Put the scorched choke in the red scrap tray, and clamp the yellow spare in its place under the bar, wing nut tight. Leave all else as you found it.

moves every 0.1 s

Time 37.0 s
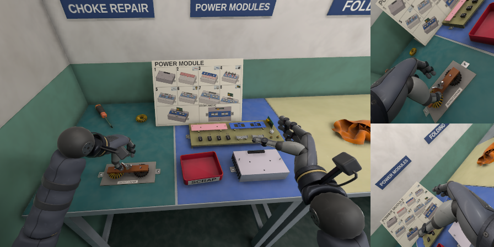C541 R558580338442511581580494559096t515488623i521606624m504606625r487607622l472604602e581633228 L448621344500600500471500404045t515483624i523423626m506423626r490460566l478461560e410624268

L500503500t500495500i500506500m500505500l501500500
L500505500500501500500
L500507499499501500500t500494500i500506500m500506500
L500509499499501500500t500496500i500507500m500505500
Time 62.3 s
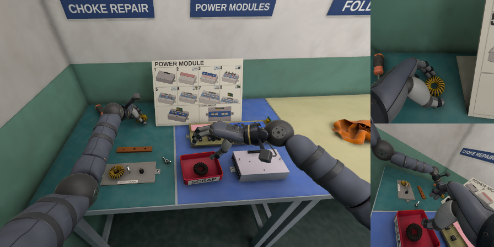C541 R515608346445584505425448541061t516509624i524585626m507584626r490540566l479539559e609597276 L445636422545584530546508411060t516498625i523424626m507422626r490460566l479461559e433603306

Li500506500
Lt499496500i500502499m500503499
L500502500t500489500i500503499m500506499r500500498l500500499
Lt500480499i499506498m499509498r500500497l500500497
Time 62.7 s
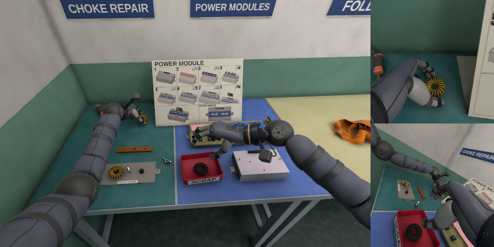C541 R515608346445584505425448541061t516509624i524585626m507584626r490540566l479539559e609597276 L445636422545584530546508411056t516497624i524427625m507425625r490460565l479461559e433603306

Lt500477499i499509498m499509498r500500497
Lr500500497l501500497
Lt500478498i499511499m500512498r500500497
Li499511498l501499498
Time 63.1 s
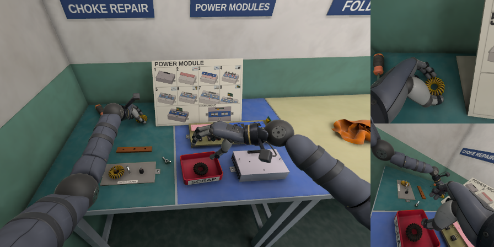C541 R515608346445584505425448541061t516509624i524585626m507584626r490540566l479539559e609597276 L445636422545584531546508411049t517492625i523430624m506427624r490460562l479461556e433603306

Lt499477497i499511498m500512497r500500497l500499498
Ll500500498
Lr500499497l500500498
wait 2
L499499500r500499499l500499499
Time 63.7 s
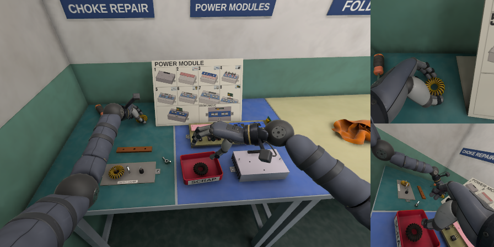C541 R515608346445584505425448541061t516509624i524585626m507584626r490540566l479539559e609597276 L445636423544584531546508412048t516492625i524431625m506428625r490459557l479460552e433603306

L499496500
L500490500
L500483500t501477497i499509498m500512496r499499499l500499499
L500477499
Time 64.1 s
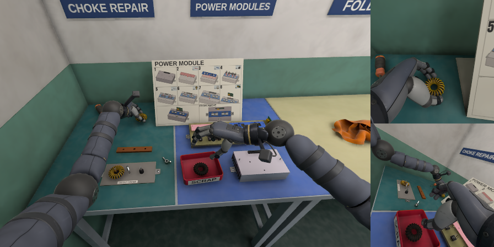C541 R515608346446584505425448541061t516509624i524585626m507584626r490540566l479539559e609597276 L445632422544584531546508412047t515492624i524432625m506427625r490458557l478459551e432603305

L500473498
L501472493500503500500
L502472485500506500500
L504475474500509500500
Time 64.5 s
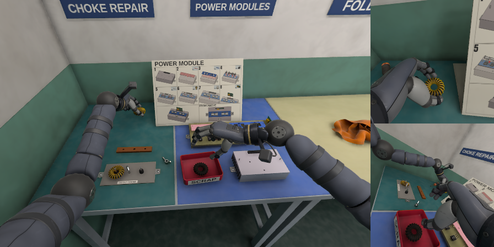C541 R515608346445584505425448541061t516509624i524585626m507584626r490540566l479539559e609597276 L445622420545584530543508410047t515492624i524432625m506427625r489458556l478458551e430603304

R500499499 L506478465500511500500
L507484458500514499500
L508490452500517499500
L509495449500518500500t502477498m500513496r500499500
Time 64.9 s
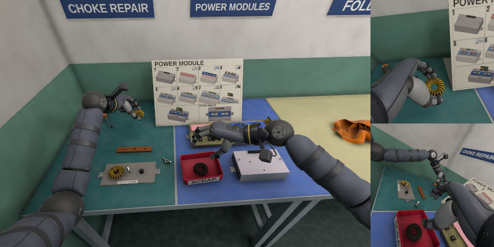C541 R515608346445584505425448541061t516509624i524585626m507584626r490540566l479539559e609597276 L449614401550584520523509403047t515492624i524432625m506427625r489458556l478458551e423611296

L509497449500518500500
L509499448499518499500
L509500448499518499500
L509501449500518500500
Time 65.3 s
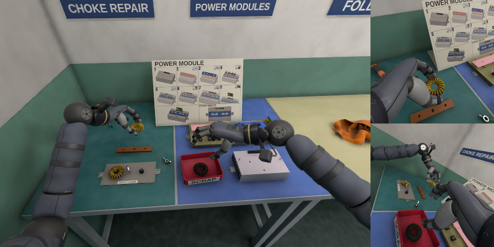C541 R515608346445584505425448541061t516509624i524585626m507584626r490540566l479539559e609597276 L452613381553584508501509400047t516492625i524432625m506427625r490457556l478458551e416618284

L510503449500518500500
L509507450499518499500
L509511453499517499500
L507514460499514499500
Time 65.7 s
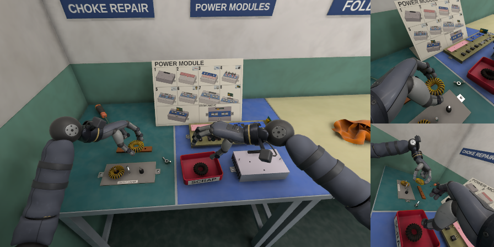C541 R515608346445584505425448541061t516509624i524585626m507584626r490540566l479539559e609597276 L457616356553584493472509404047t516492625i524432625m506427625r490457556l478458551e410622272

L506516468499511500500
L504514479500508500500
L502510488500505499500
L501505495
